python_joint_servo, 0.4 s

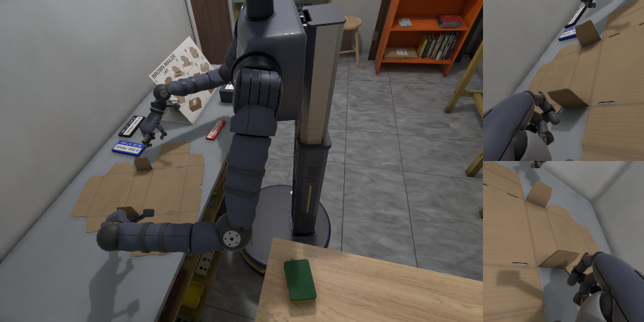R joints 25 27 -34 92 56 -57 -29, 541 -97 829, 8 12 -99, 55 82 14, 30, tips 16 15 107, 16 78 108, 6 44 74, -10 40 66, -21 40 59. L joints 13 39 -7 84 77 -67 -58, 528 321 828, 9 -12 -99, -60 78 -15, 30, tips 16 -16 107, 16 -78 107, 6 -43 74, -10 -40 66, -22 -39 60. Torso joints 746. Base. Camera 54 734 1583, 10 -67 -73, -99 -2 -12
right.servo_j([0.429, 0.473, -0.600, 1.604, 0.978, -0.996, -0.510])
right.gripper.move(0.030)
right.move_thumb(0.016, 0.015, 0.107)
right.move_index(0.016, 0.078, 0.108)
right.move_middle(0.006, 0.044, 0.074)
right.move_ring(-0.010, 0.040, 0.066)
right.move_little(-0.021, 0.040, 0.059)
left.servo_j([0.231, 0.677, -0.118, 1.460, 1.341, -1.164, -1.011])
left.gripper.move(0.030)
left.move_thumb(0.016, -0.016, 0.107)
left.move_index(0.016, -0.078, 0.107)
left.move_middle(0.006, -0.043, 0.074)
left.move_ring(-0.010, -0.040, 0.066)
left.move_little(-0.022, -0.039, 0.060)
torso.move(0.746)
base.move(0.000, 0.000, 0.000)

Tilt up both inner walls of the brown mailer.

right.servo_j([0.284, 0.597, -0.555, 1.635, 1.091, -0.902, -0.649])
right.gripper.move(0.031)
right.move_thumb(0.016, 0.016, 0.107)
right.move_little(-0.021, 0.040, 0.060)
left.servo_j([0.104, 0.721, -0.034, 1.383, 1.447, -1.151, -1.209])
left.move_index(0.016, -0.079, 0.108)
left.move_ring(-0.010, -0.040, 0.067)
